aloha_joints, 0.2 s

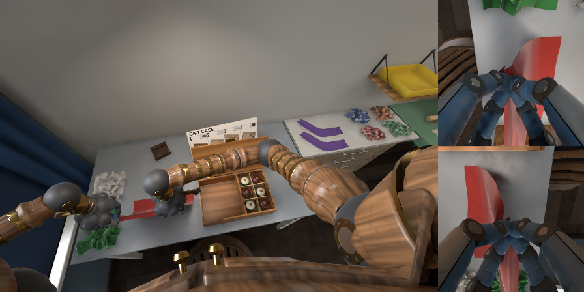R joints 12 48 -98 119 48 -103 -30, 340 135 234, 0 0 -100, -70 71 0, 2, tips 0 -11 180, 8 -1 179, 0 11 179, -14 1 180. L joints 96 80 -127 139 54 -74 -84, 343 395 236, 0 0 -100, 71 70 0, 0, tips 0 8 180, 11 0 179, 1 -12 180, -11 0 180. Torso joints 577. Base. Camera 105 -10 1009, 55 -11 -83, -19 -98 0
[1.673, 1.398, -2.225, 2.425, 0.942, -1.300, -1.467, 0.00, 0.000, 0.008, 0.180, 0.011, 0.000, 0.179, 0.001, -0.012, 0.180, -0.011, 0.000, 0.180, 0.216, 0.830, -1.713, 2.073, 0.843, -1.804, -0.523, 0.01, 0.000, -0.011, 0.180, 0.008, -0.001, 0.179, 0.000, 0.011, 0.179, -0.014, 0.001, 0.180, 0.577, 0.000, 0.000, 0.000]

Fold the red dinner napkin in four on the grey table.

[1.675, 1.432, -2.177, 2.460, 0.996, -1.320, -1.463, 0.00, 0.000, -0.015, 0.164, -0.019, 0.000, 0.158, 0.000, 0.021, 0.157, 0.023, 0.000, 0.157, 0.189, 0.911, -1.702, 2.102, 0.932, -1.793, -0.461, 0.00, 0.000, 0.011, 0.165, -0.022, 0.000, 0.157, 0.000, -0.019, 0.157, 0.020, 0.000, 0.157, 0.577, 0.000, 0.000, 0.000]
